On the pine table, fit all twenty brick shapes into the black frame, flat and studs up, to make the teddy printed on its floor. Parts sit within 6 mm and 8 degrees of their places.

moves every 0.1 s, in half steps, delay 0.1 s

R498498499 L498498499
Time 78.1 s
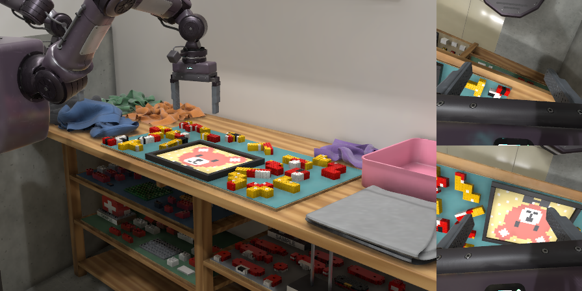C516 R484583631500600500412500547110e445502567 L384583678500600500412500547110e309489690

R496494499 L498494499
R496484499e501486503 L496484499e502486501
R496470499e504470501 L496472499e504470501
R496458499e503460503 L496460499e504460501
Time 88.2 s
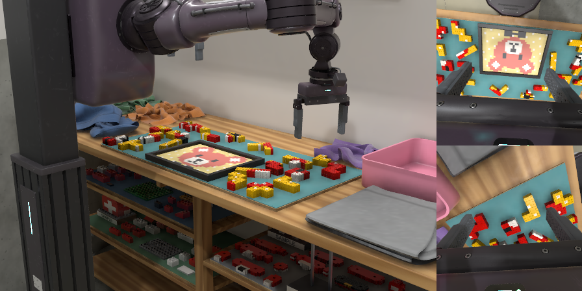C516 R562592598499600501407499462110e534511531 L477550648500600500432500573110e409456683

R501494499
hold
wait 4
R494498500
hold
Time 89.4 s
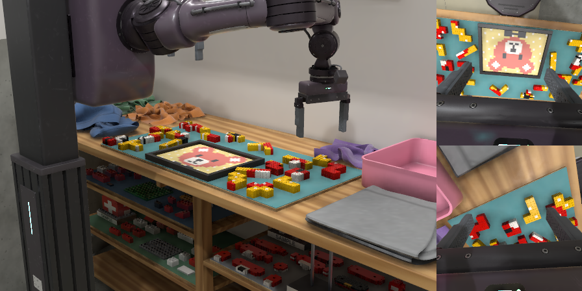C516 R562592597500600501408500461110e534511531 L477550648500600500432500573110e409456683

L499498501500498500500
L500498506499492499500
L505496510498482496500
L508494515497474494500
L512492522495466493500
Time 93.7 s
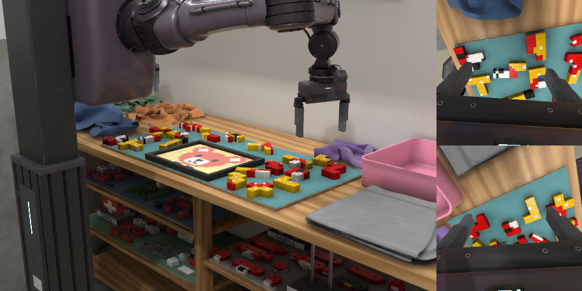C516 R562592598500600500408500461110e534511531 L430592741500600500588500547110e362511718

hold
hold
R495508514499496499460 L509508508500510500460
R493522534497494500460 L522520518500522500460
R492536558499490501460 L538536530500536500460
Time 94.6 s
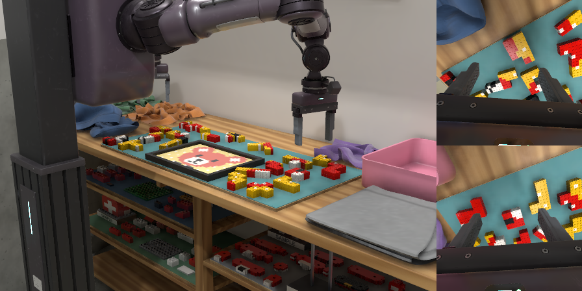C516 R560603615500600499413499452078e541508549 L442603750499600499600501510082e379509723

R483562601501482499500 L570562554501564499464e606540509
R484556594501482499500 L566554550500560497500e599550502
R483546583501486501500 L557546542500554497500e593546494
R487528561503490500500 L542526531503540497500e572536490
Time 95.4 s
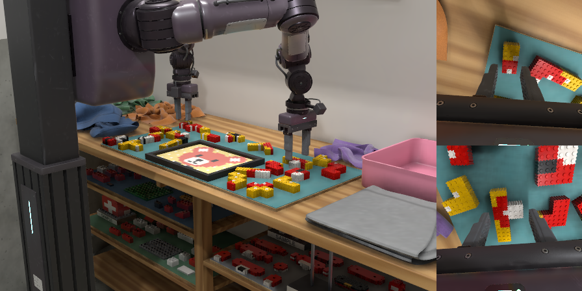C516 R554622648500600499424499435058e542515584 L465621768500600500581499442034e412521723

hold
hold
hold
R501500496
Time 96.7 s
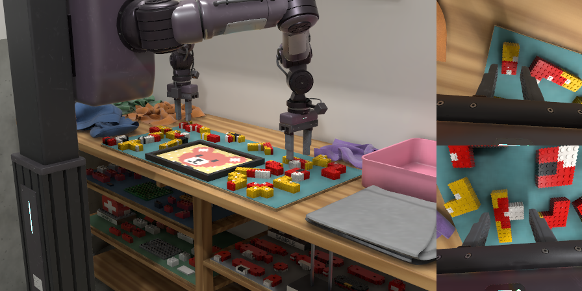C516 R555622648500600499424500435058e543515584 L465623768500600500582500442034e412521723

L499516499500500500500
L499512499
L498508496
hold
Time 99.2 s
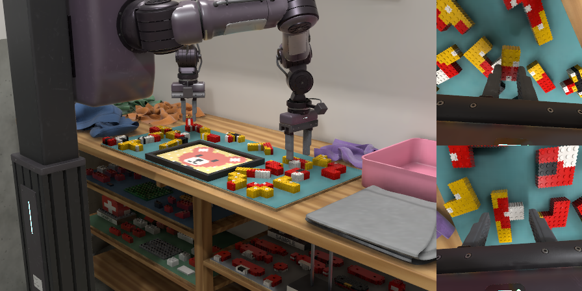C516 R555622648500600499424500435058e543515584 L474615727500600501599500512022e405519725

L525498384500438500500e544494491
L522504387500440500500e548502490
L521510397499446499500e548512487
Re499502507 L515516416497456500500e543518486
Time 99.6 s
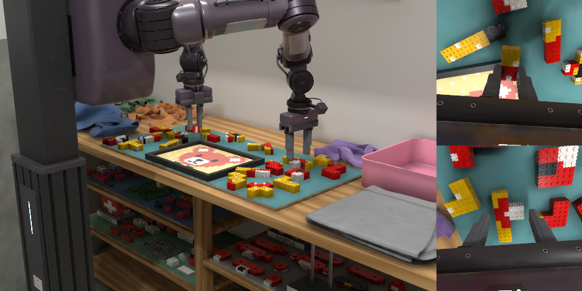C516 R555622648500600500424500435058e543516584 L480616702500600501584500554022e414519723

L512510440499466501500e536520490
L507506463500478500500e525512491
L501506484
hold
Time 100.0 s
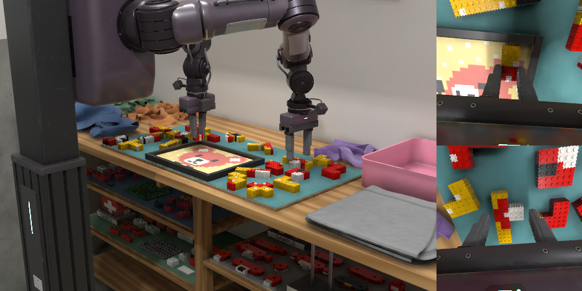C516 R555622648500600499424500435058e542515584 L482618693499600500574500568022e420522721

hold
L497498500
hold
R497502500 L499500499
R497506500 L499506499
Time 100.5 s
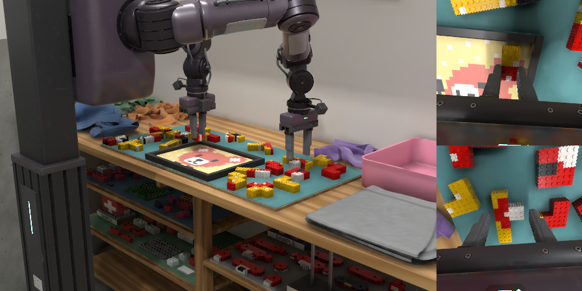C516 R555622648500600500424500435058e542515584 L482618693500600500574500567022e420522721

R497512500 L499512499
R499516499 L499516499
R499516499 L499518499
R499514499 L497520500
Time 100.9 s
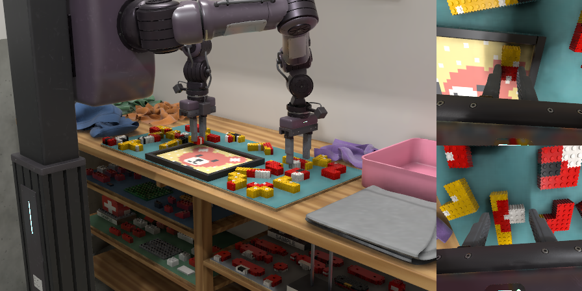C516 R555626648500600499424500435058e542517585 L482622693499600500574500567022e420524721

R499508499500500500460 L497518500
R497502500500500500460 L497512500
R497500500501500499460 L499506499501500499510
L499502499501500499506
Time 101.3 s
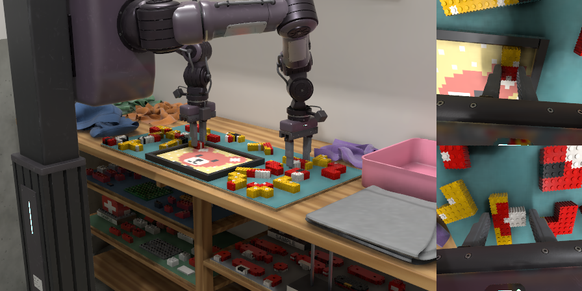C516 R555627648500600499424499435058e542518586 L482625693500600500574500567022e421525720

R497498497500500500460
R499498499500500500490
R499492499500500500490 L497492500
R497478500500500500490 L497478500
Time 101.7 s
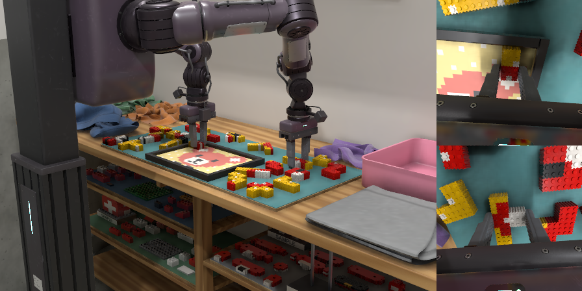C516 R555627648500600500424500435046e542518585 L482625693500600501574500567028e420525721

R496464502 L493470499499506499500
R493456502 L482468499500514500500
R482458508 L466472504500526500500
R461466521 L447484508500542500500
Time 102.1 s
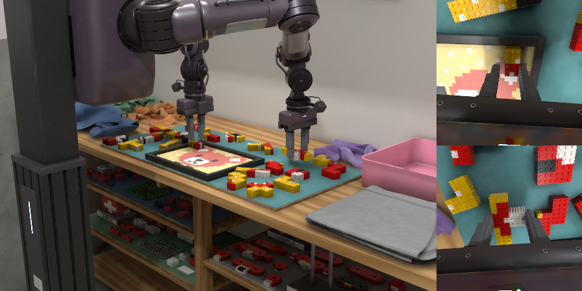C516 R554619649500600500424500435046e543515584 L479619694500600501579500561028e418523722

R434476539500498500500 L430494511500558500500
R412486554e484496556 L414500513499570501500e433482514
R398494563e477500572 L409500513500576500540e424482509
R395496566500498500500e472508575 L409500513500578500540e417488507
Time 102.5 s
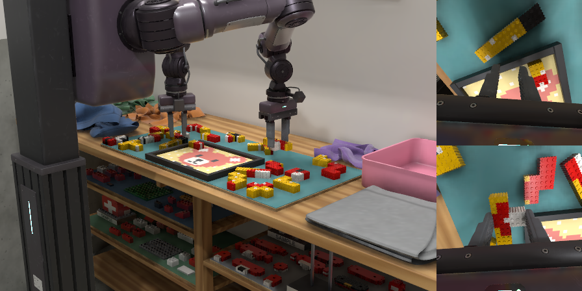C516 R535615660500600500424500435046e539512594 L461618697500600500599500511028e400518725

R395498564e468512576 L407500512500578500540e414494499
R395500564501498501500e461512578 L407498512500578500540e405496494
R398500563 L413504512500574500540e410504488
R398498563 L420512510501568501540e422508485
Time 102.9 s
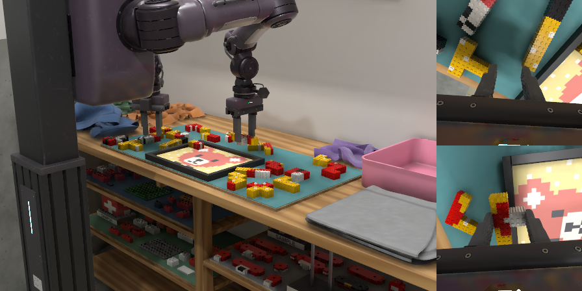C516 R512615675500600500425500433046e531515611 L440618700501600500589499454050e378517724

R402502559500498500500 L435514508501558501532e431514483
R412510554 L452512505500542500500e448518485
R425516545 L470508500499526501500e468514490
R446512532 L490502499e490508496
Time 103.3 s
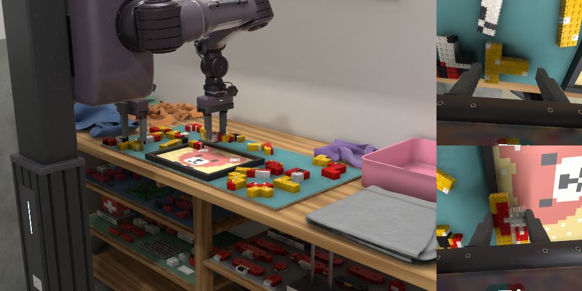C516 R492617688500600499426499433046e518518625 L429621701500600500569499427082e365521720

R470506518
R489502506501498501500
hold
hold
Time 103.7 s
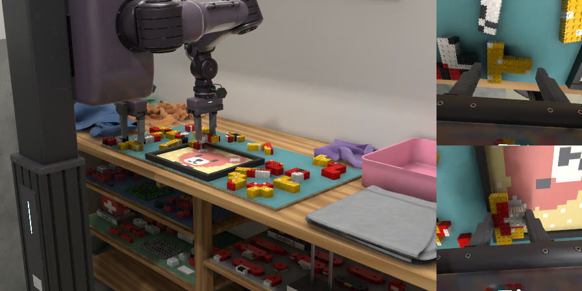C516 R488619691500600500427499432046e515520628 L429621701500600500568500427082e365521720

L499498499
R500500497 L499502499
R501504496501502499500 L500508497
R503510494 L500514497
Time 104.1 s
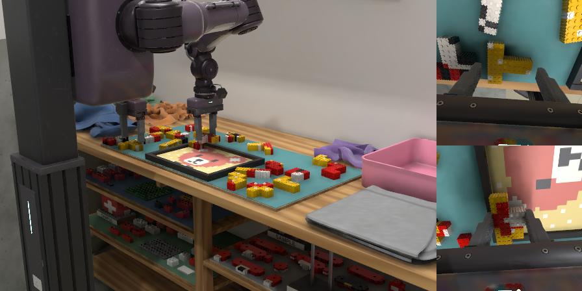C516 R488619691500600500426500433046e515520628 L429622702500600500568500427082e365521720

R503516494500502500500 L500516497
R501518496 L500516497
R500520497 L500514497
R500518497 L499508499501500499460
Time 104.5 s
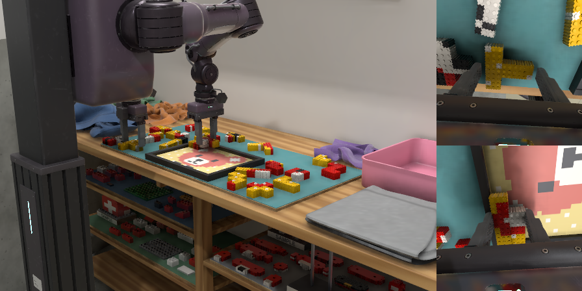C516 R488623690500600500426500433046e514523628 L429626702500600500568500427082e367522721

R499512499 L500502497501500499460
R499506499500500500510 L500500497500500500460
R500500497500500500506
R500500497 L500500497501500501490
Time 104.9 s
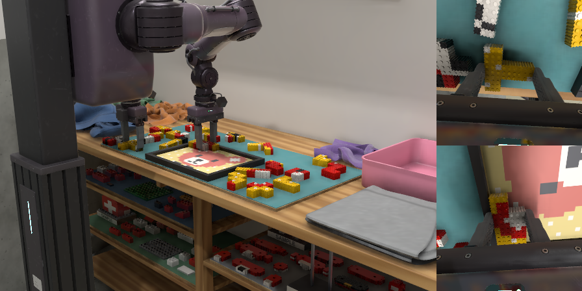C516 R488625691500600500426500433046e514524629 L429627702500600500568500427070e367523721

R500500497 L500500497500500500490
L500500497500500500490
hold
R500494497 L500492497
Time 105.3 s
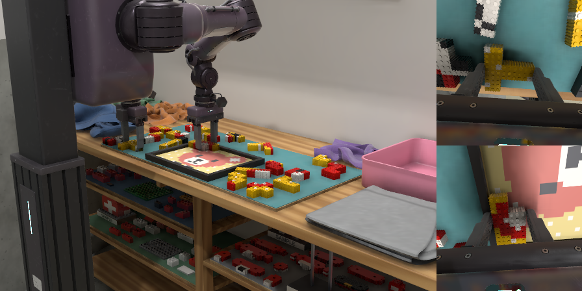C516 R488625691500600500426500433052e514524629 L429627702500600500568500427070e367523721

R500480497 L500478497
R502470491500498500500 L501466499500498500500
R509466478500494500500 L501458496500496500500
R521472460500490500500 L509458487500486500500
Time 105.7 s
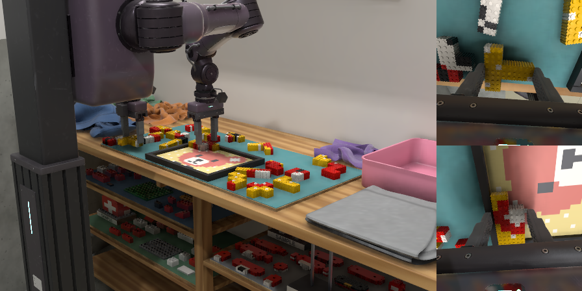C516 R489620689500600500427500432052e516521627 L429620702500600500569500428071e365521720

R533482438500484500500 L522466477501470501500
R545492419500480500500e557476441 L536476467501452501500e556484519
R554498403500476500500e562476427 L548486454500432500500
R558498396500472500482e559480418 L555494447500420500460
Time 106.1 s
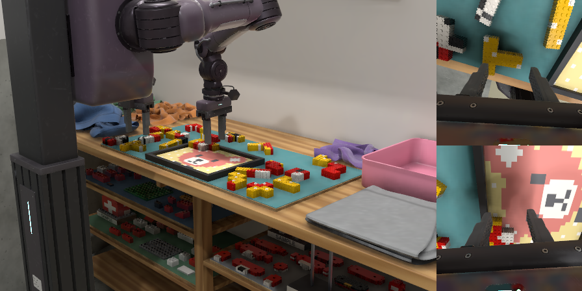C516 R499618672500600500438500421052e529515613 L437615695500600500590500457060e376518724

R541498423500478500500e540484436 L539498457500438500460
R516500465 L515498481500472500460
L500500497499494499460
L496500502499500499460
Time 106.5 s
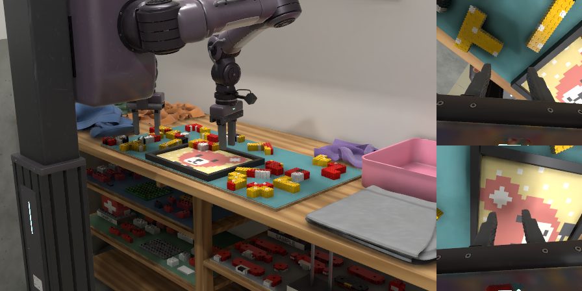C516 R504618662500600500446500416034e535513605 L442615689500600500599500484039e384519725

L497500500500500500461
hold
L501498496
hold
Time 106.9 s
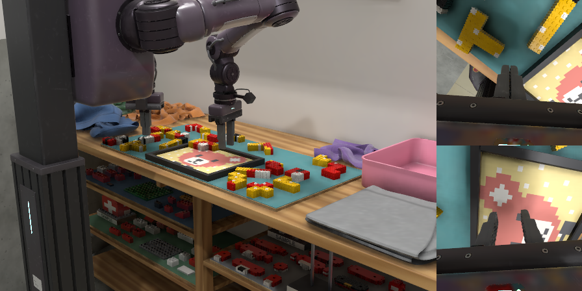C516 R504618662500600500446500416034e534513605 L442615690500600500599500484000e384519725

R502498491500498500500 L493504505500508500540
R512498475500494500500 L473524524500536500540
R525498452501488501500 L455536537500560500540
R540500425501480501500 L452526540501564499540
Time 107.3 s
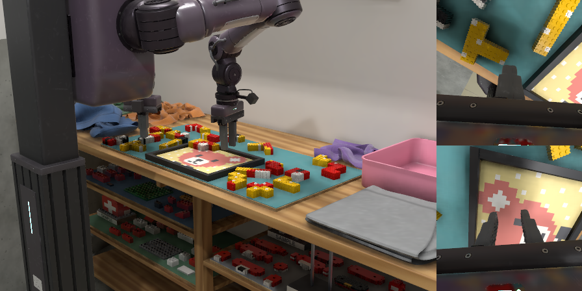C516 R506618659500600500449500414034e535513603 L438619693500600500594500466000e380520725

R553504405500476500500 L462510533501554499540
R557512397500474500500e526486404 L479502516500530500540
R553516405500474500500e520504404 L497498503501510501540
R541514429500480500500e514520420 L501498499501502501540
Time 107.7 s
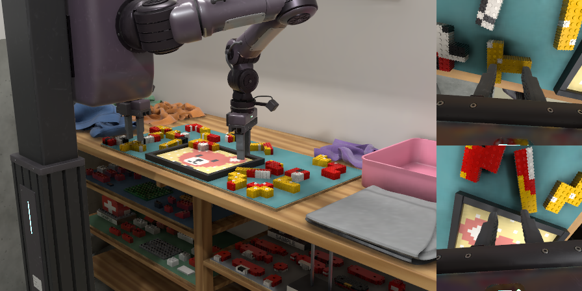C516 R519620636500600501468501405034e543511578 L431621699500600500579500438052e368521722

R526510454500488500500 L501500499500500500530
R510502477
R500498494
hold
